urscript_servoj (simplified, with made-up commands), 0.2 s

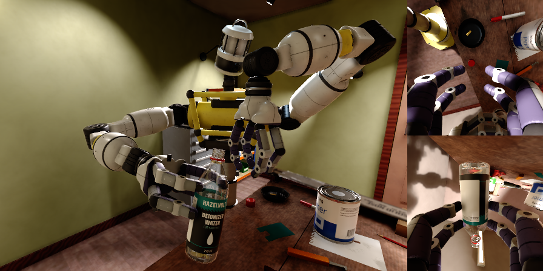R joints 79 35 -86 97 -43 -2 19, 876 66 166, 51 86 -1, -83 49 -26, 64, tips 30 -45 234, 29 45 234, -29 46 234, -29 -45 234. L joints 136 27 -122 104 -53 75 104, 619 168 160, 1 -1 -100, 73 68 0, 53, tips 29 40 235, 29 -39 235, -29 -39 234, -29 40 235. Torso joints 555. Camera 1294 170 396, -95 -25 -19, -26 97 0
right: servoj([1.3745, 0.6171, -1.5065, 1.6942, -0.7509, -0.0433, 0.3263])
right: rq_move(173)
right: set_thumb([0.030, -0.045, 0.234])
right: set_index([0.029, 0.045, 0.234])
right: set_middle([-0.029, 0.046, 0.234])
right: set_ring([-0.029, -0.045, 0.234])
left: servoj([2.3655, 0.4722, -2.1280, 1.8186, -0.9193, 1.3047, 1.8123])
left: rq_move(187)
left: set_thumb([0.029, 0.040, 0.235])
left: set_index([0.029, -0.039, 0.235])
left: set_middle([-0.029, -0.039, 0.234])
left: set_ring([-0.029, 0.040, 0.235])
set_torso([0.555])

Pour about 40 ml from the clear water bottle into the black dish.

right: servoj([1.5403, 0.6306, -1.7006, 1.7637, -0.6426, -0.1322, 0.3092])
right: rq_move(192)
right: set_thumb([0.029, -0.027, 0.228])
right: set_index([0.029, 0.019, 0.227])
right: set_middle([-0.029, 0.019, 0.227])
right: set_ring([-0.029, -0.020, 0.227])
left: servoj([2.3964, 0.4801, -2.1129, 1.7843, -0.8847, 1.3689, 1.7830])
left: rq_move(188)
left: set_middle([-0.029, -0.040, 0.234])
